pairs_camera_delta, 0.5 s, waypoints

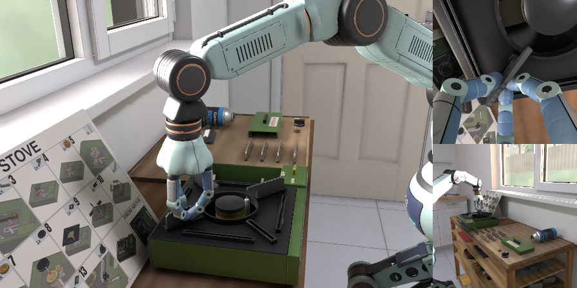R -53 122 768, 1 92 38, 53 32 -78, 1, tips 0 -11 146, 5 5 145, -6 4 145. Base. Camera 497, -3 -93 -37

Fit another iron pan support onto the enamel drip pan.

position x=+1 y=+1 z=+0 rotation rx=+0.0 ry=+0.0 rz=-0.1 grip=+32 thumb thumb_x=+0 thumb_y=-16 thumb_z=+0 index index_x=+17 index_y=+8 index_z=+1 middle middle_x=-14 middle_y=+8 middle_z=+2
